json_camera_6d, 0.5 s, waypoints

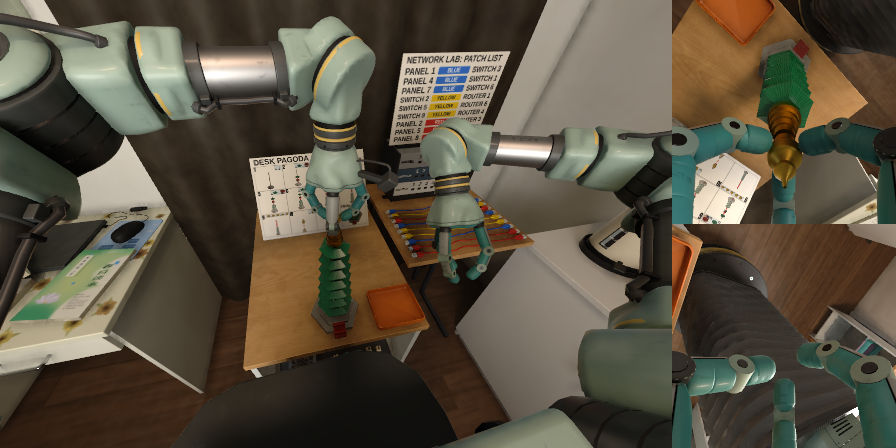R 235 92 429, 13 99 9, 17 7 -98, 22, tips 0 -16 133, 18 10 147, -18 11 146. L -2 -5 422, -1 75 66, -7 66 -75, 24, tips 0 21 132, 17 -9 134, -17 -10 133. Base. Camera 612, 0 -75 -66
{"right": {"position": [0.235, 0.092, 0.429], "rotation": [0.977, -0.144, 0.157, 0.168, 0.068, -0.983], "gripper": 0.022, "thumb": [0.000, -0.016, 0.133], "index": [0.018, 0.010, 0.147], "middle": [-0.018, 0.011, 0.146]}, "left": {"position": [-0.002, -0.005, 0.422], "rotation": [0.998, 0.048, -0.046, -0.066, 0.656, -0.751], "gripper": 0.024, "thumb": [0.000, 0.021, 0.132], "index": [0.017, -0.009, 0.134], "middle": [-0.017, -0.010, 0.133]}, "base": [0.000, 0.000, 0.000]}

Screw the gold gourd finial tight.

{"right": {"position": [0.235, 0.092, 0.429], "rotation": [0.977, -0.148, 0.155, 0.166, 0.066, -0.984], "gripper": 0.021, "thumb": [0.000, -0.016, 0.133], "index": [0.018, 0.009, 0.148], "middle": [-0.018, 0.010, 0.146]}, "left": {"position": [-0.003, -0.005, 0.422], "rotation": [0.625, -0.508, 0.592, 0.780, 0.416, -0.467], "gripper": 0.031, "thumb": [0.000, 0.023, 0.132], "index": [0.020, -0.011, 0.133], "middle": [-0.020, -0.012, 0.133]}, "base": [0.000, 0.000, 0.000]}
